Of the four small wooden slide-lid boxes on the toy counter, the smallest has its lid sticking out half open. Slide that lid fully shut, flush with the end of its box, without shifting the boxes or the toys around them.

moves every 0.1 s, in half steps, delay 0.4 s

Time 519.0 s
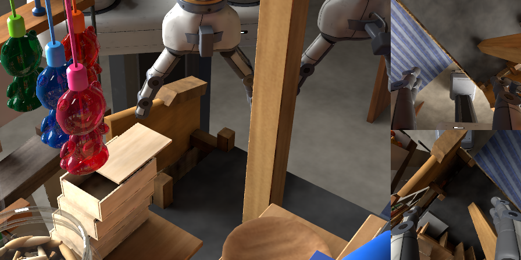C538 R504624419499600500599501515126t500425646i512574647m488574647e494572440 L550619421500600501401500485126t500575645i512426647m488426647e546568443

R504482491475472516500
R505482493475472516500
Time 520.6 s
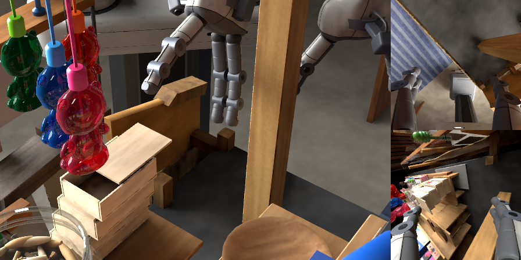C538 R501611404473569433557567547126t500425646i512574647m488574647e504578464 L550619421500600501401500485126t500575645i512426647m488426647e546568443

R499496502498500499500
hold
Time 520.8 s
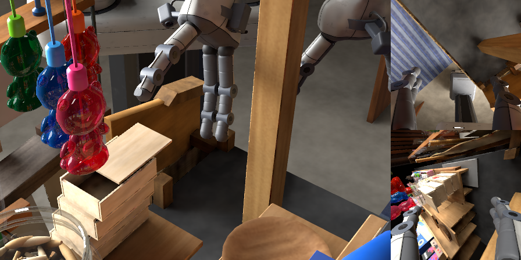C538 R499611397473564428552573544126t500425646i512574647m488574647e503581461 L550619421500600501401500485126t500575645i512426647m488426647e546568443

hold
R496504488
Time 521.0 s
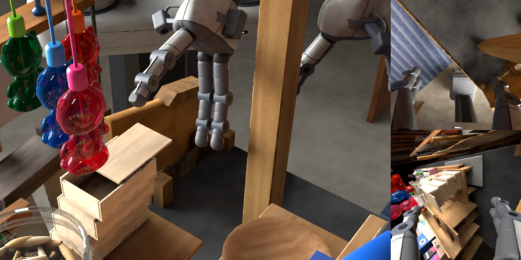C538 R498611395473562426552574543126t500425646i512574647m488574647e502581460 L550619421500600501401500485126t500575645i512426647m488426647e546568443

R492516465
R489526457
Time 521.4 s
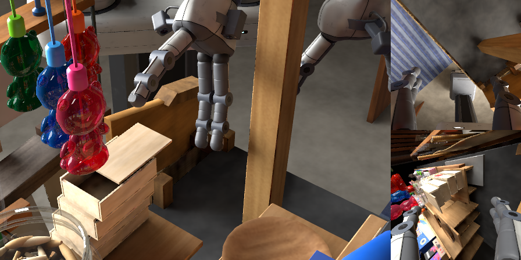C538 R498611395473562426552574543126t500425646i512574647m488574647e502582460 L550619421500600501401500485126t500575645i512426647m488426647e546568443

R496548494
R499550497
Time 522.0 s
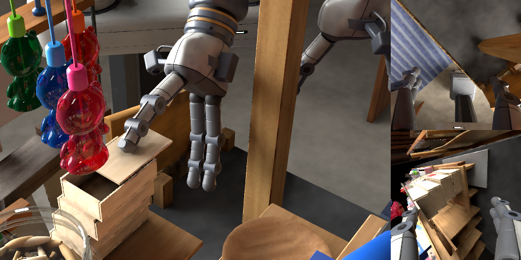C538 R495620386473561426551575542126t500420643i512574647m488574647e500590453 L550619421500600501401500485126t500575645i512426647m488426647e546568443

R465514457t500534516
R471504465t500538517
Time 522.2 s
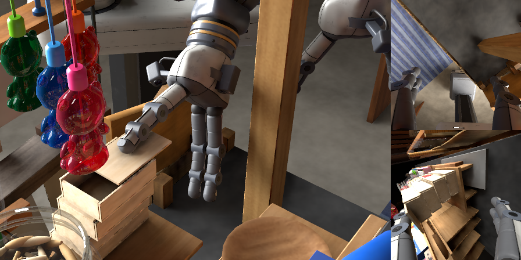C538 R496624386472559424550576541126t500408636i512574647m488574647e501595453 L550619421500600500401500485126t500575645i512426647m488426647e546568443

R482494480t500540517
R488486491t500541515
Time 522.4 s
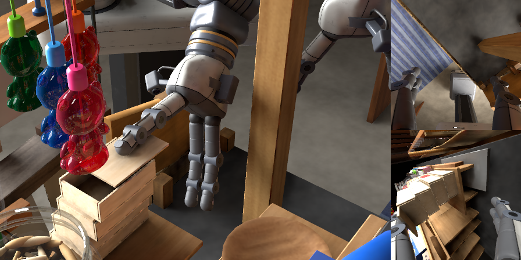C538 R495625384471558424549577541126t500405634i512574647m488574647e500596451 L550619421500600500401500485126t500575645i512426647m488426647e546568443

R491484495t500539513
R494484498t500535510
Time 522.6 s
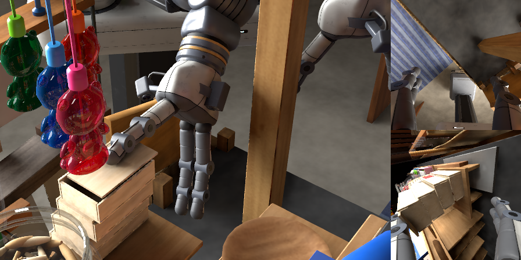C538 R492625380471558424549577540126t500407635i512574647m488574647e498596448 L550619421500600500401500485126t500575645i512426647m488426647e546568443

R499482502t500529507
R503478508t500523505
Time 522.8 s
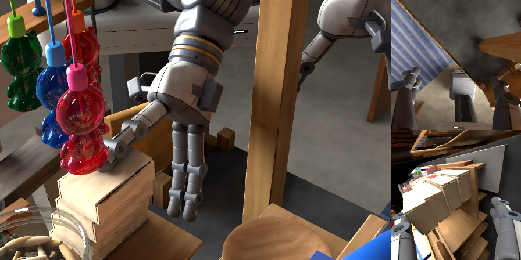C538 R490623379471558424549577540126t500414640i512574647m488574647e497594446 L550619421500600500401500485126t500575645i512426647m488426647e546568443

R510476514t500518503
R516474525t500511502
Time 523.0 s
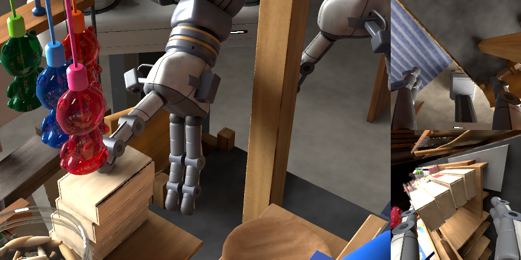C538 R489620378471558424550577540126t500425646i512574647m488574647e496591446 L550619421500600500401500485126t500575645i512426647m488426647e546568443

R522472532t500504500
R517478528t500496499
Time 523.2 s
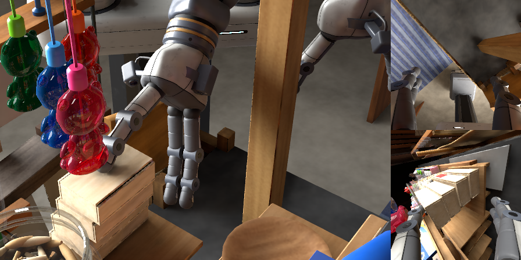C538 R489617378472559425550576541123t500434649i512574647m488574647e496588446 L550619421500600501401500485126t500575645i512426647m488426647e546568443

R507486515t500483496
Rt500480495
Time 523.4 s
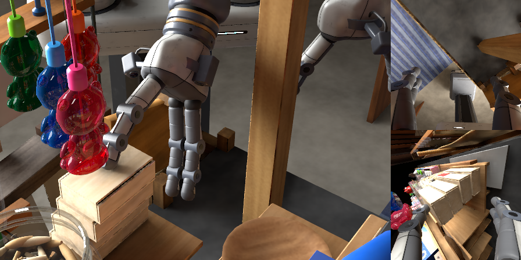C538 R490615379472560425551575542114t500442651i512574647m488574647e496586446 L550619421500600501401500485126t500575645i512426647m488426647e546568443

Rt500483495
hold
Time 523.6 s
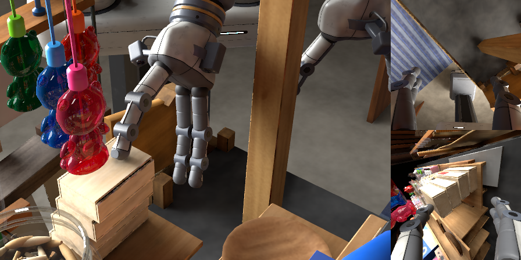C538 R492613382473561426551574543109t500448652i512574647m488574647e498583449 L550619421500600501401500485126t500575645i512426647m488426647e546568443

hold
hold
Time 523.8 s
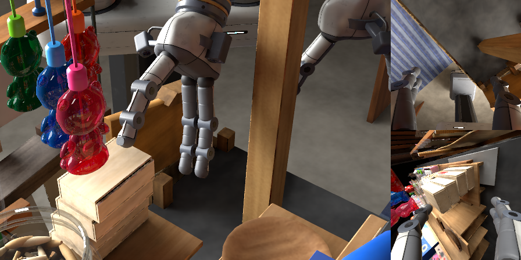C538 R493611384473561426552574543114t500442651i512574647m488574647e498582450 L550619421500600501401500485126t500575645i512426647m488426647e546568443

R499494504
hold
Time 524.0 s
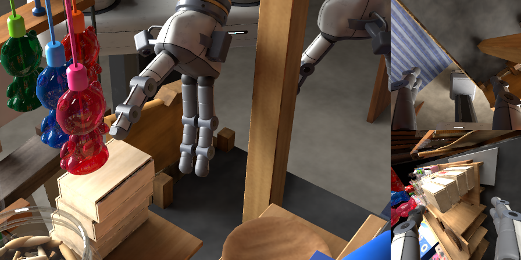C538 R493611384473562426552574543126t500429647i512574647m488574647e498582450 L550619421500600501401500485126t500575645i512426647m488426647e546568443

hold
hold
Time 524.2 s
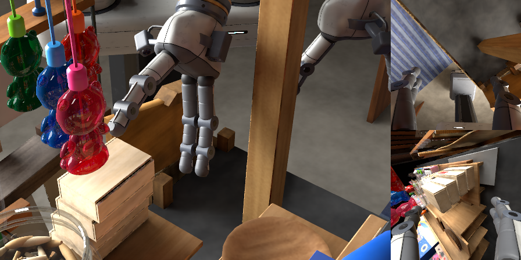C538 R493611384473562426552574543126t500426646i512574647m488574647e498582450 L550619421500600501401500485126t500575645i512426647m488426647e546568443

R508494518
R516492536
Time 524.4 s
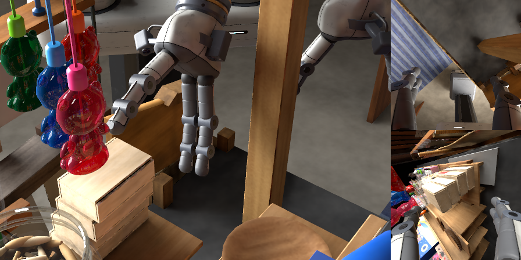C538 R493611384473562426552574543126t500425646i512574647m488574647e498582450 L550619421500600501401500485126t500575645i512426647m488426647e546568443

R527490564503500499500
R535492582505502498500
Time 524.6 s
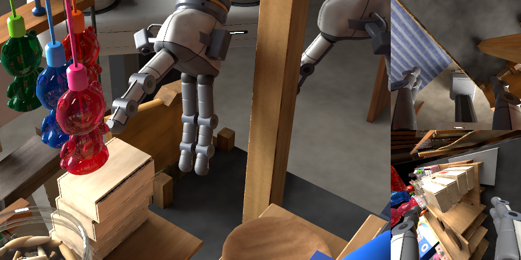C538 R493611384473562426552574543126t500425646i512574647m488574647e498581450 L550619421500600501401500485126t500575645i512426647m488426647e546568443

R537496587514506492500
R531500581521510484500
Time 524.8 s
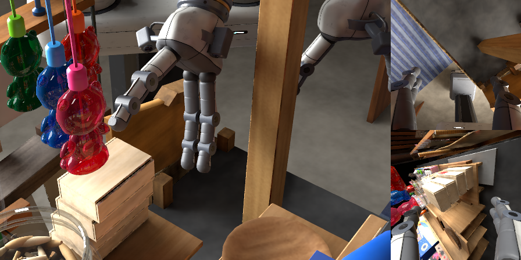C538 R494610386473562426552574543126t500425646i512574647m488574647e499581451 L550619421500600501401500485126t500575645i512426647m488426647e546568443

R521506564524514481500
R512510547524518481500
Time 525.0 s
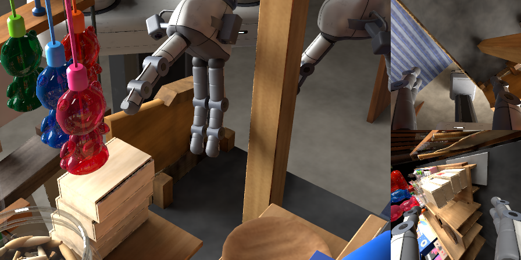C538 R497610393473563427552573544126t500425646i512574647m488574647e501581456 L550619421500600501401500485126t500575645i512426647m488426647e546568443

R503512531522520481500
R498514521522522481500
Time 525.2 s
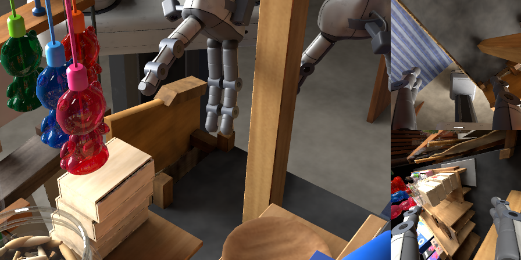C538 R501610402474567431556569546126t500425646i512574647m488574647e504579463 L550619421500600501401500485126t500575645i512426647m488426647e546568443

R496516516522522481500
R498518512522522483500
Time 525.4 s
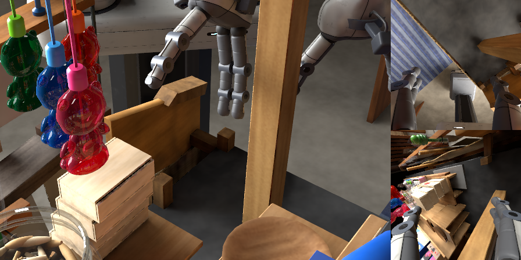C538 R503611409475575438563561548126t500425646i512574647m488574647e505576465 L550619421500600501401500485126t500575645i512426647m488426647e546568443

R498516510522522483500
R497514507522522483500
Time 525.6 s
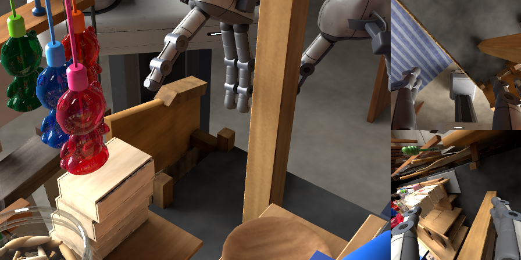C538 R503613412476581446570553548126t500425646i512574647m488574647e505574464 L550619421500600501401500485126t500575645i512426647m488426647e546568443

R497514507521524484500
R495514509520524486500
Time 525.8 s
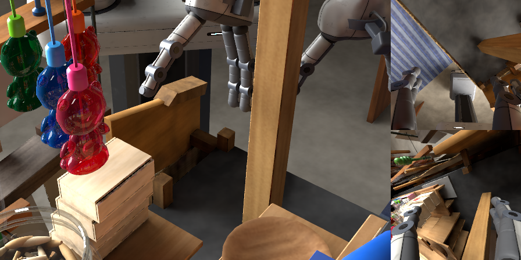C538 R503615413478586455577544546126t500425646i512574647m488574647e505572461 L550619421500600501401500485126t500575645i512426647m488426647e546568443

R492512510520526486500
R492510510520524486500
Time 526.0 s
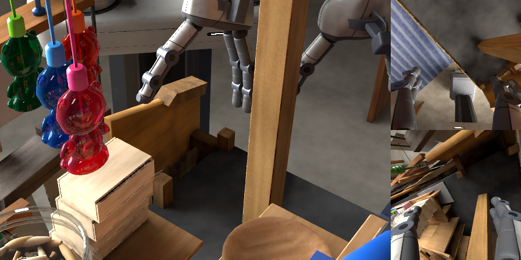C538 R503617414480591464583536542126t500425646i512574647m488574647e504572457 L550619421500600501401500485126t500575645i512426647m488426647e546568443

R493506508516518491500
R495504507511512494500
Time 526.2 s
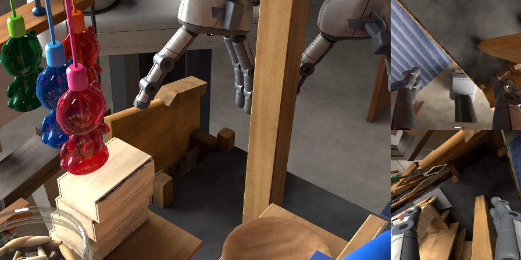C538 R503619415482594472589528537126t500425646i512574647m488574647e503571453 L550619421500600501401500485126t500575645i512426647m488426647e546568443

hold
hold
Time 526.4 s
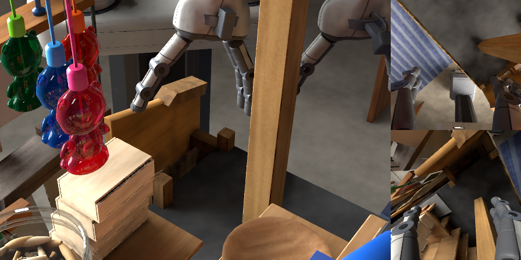C538 R502620416484597481593521530126t500425646i512574647m488574647e501571449 L550619421500600501401500485126t500575645i512426647m488426647e546568443

hold
hold
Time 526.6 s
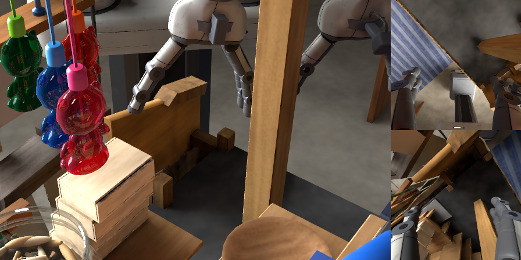C538 R502621417486598487595517526126t500425646i512574647m488574647e499571445 L550619421500600501401500485126t500575645i512426647m488426647e546568443

hold
hold
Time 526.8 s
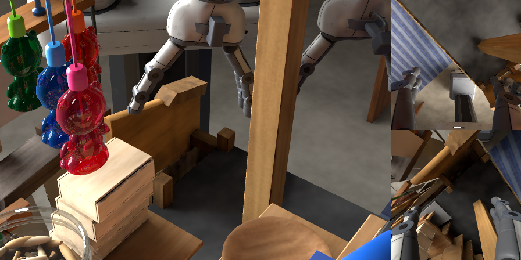C538 R502622417487599489596515525126t500425646i512574647m488574647e499571444 L550619421500600501401500485126t500575645i512426647m488426647e546568443

hold
hold
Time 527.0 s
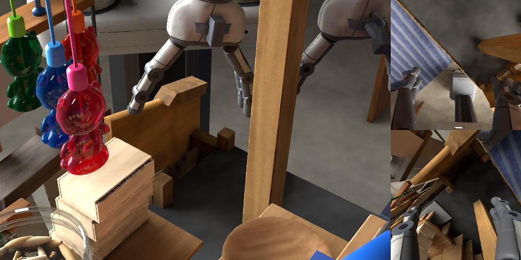C538 R502622417487599489596515525126t500425646i512574647m488574647e499571444 L550619421500600501401500485126t500575645i512426647m488426647e546568443

hold
hold
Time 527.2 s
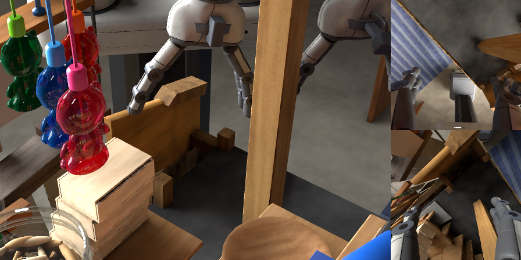C538 R502622417487599489596515525126t500425646i512574647m488574647e499571444 L550619421500600501401500485126t500575645i512426647m488426647e546568443

hold
hold
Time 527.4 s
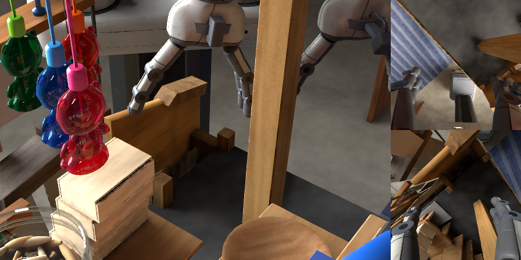C538 R502622417487599489596515525126t500425646i512574647m488574647e499571444 L550619421500600501401500485126t500575645i512426647m488426647e546568443

done
